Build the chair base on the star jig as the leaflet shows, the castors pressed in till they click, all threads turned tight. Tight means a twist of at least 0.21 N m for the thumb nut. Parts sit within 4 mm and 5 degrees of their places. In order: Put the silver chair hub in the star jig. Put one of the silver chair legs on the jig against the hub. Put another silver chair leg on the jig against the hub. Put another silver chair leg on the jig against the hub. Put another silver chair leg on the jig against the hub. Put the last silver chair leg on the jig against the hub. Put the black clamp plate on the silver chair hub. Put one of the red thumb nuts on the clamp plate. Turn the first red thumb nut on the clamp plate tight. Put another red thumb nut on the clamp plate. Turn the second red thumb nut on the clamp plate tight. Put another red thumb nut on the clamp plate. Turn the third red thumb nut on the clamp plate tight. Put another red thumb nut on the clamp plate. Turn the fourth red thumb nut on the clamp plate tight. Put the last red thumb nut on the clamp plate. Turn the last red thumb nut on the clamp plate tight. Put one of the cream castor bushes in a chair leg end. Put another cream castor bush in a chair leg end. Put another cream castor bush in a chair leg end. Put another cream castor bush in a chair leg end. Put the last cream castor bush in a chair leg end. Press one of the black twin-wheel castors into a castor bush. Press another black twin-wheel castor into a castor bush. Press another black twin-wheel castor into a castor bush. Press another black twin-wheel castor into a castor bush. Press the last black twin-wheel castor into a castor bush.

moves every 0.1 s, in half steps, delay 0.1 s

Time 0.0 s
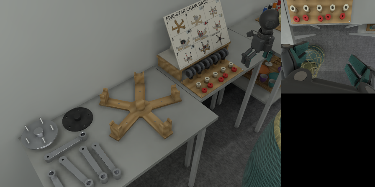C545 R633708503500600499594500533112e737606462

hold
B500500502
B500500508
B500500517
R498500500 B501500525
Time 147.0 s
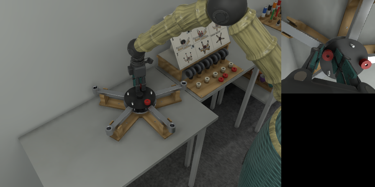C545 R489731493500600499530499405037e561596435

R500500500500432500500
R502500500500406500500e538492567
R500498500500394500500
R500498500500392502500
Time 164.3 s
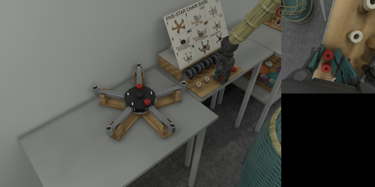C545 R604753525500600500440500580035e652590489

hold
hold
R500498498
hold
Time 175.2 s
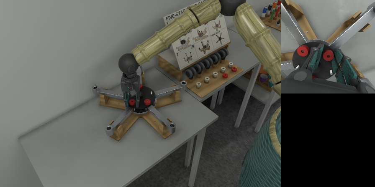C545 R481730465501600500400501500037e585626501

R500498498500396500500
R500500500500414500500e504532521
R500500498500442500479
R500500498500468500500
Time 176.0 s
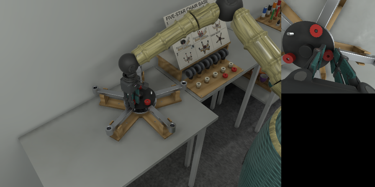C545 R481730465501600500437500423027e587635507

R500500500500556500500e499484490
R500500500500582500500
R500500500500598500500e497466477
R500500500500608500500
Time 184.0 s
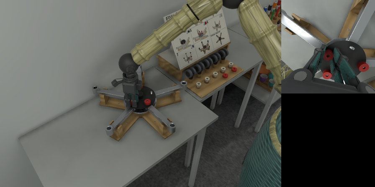C545 R481731465500600500533500594024e580605478

R500502496500608500500
R500502496500610500500
R500502496500610498500e473474420
R500502496500608498500
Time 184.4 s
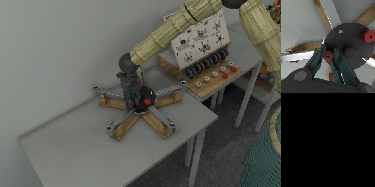C545 R481730465500600500592500539024e575597462

R500504496500608498500
R500504496500608498500e469488418
R500504496500608498500
R500504496500602498500
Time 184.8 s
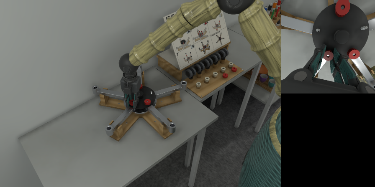C545 R481730465500600499591500459024e569593444

R500504496500590498500e472500430
R500504496500564498500
R500504496500530498500
R500504496500508498490
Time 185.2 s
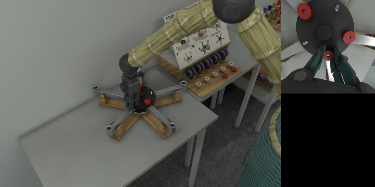C545 R481730465500600500547500412024e564592430

hold
hold
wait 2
R500504496500498498513
hold
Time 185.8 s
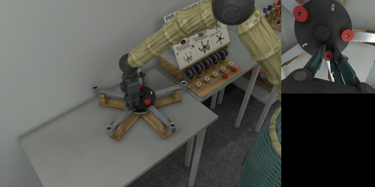C545 R481730465500600500543500410024e564592429

hold
hold
R500498500500482500500
R500498500498446500500
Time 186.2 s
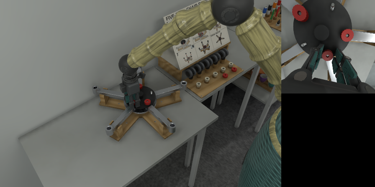C545 R481731465501600500543500410038e563593428

R500500500498416500500e524500569
R500500500500400500500
R500500500500392500500e530508584
R500498498500390500500
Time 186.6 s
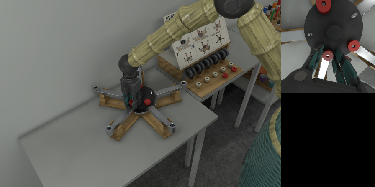C545 R481731465501600500585499447038e567593440

R500500502500390500500e530518586
R500500500500390500500
R500500500498390500500
R498498500498390500500e527532582
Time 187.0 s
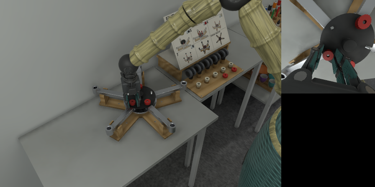C545 R481731465501600500596499529038e574597459

R500500500500390500500
R500500500500390500500e523540575
R500500498500390500500
R500500500500390500500
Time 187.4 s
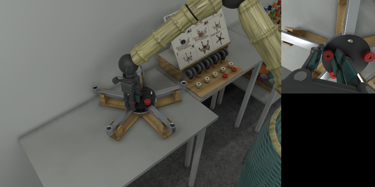C545 R481731465501600500542500591038e579604476

R500500500500388500500e519548565
R500500498500390500500
R500502500498390500500
R500500500498390500500e512548550
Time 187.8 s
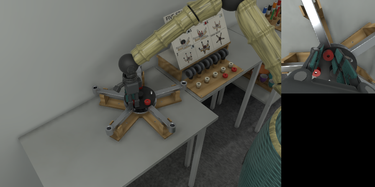C545 R481731465501600500460500592038e583614489

R500500500500390500500
R500500500500390500500e509546539
R500500498500390500500
R500500498500394500500e508542533
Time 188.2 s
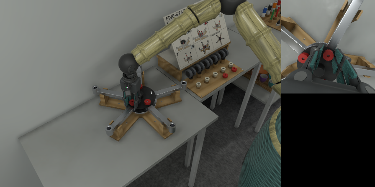C545 R481731465501600500405501530038e585624499

R500500498500394500500
R500500500500394500500e505540527
R500500500500404500500
R500502500500428500500
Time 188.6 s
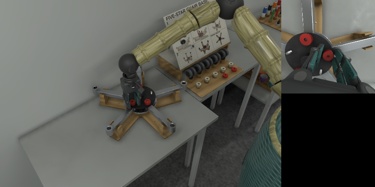C545 R481731465501600500412501452038e586633505

R500500498500456500479
R500500498500480500500
hold
hold
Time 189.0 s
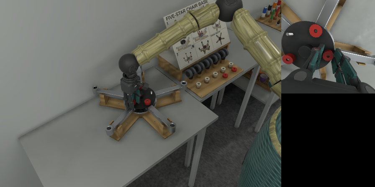C545 R481731465501600500436501423027e587636507

R500500500500510500500e502504502
R500500500500538500500e498494496
R500500500500568500500
R500500500500590500500e496470481
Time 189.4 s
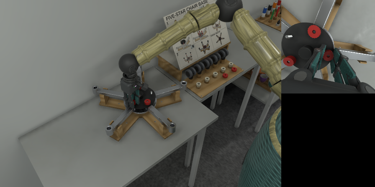C545 R481731465501600500427500431026e587636507

R500500500500600500500
R500500500500604500500e495462473
R500500500500606500500
R500500498500608500500e492460467
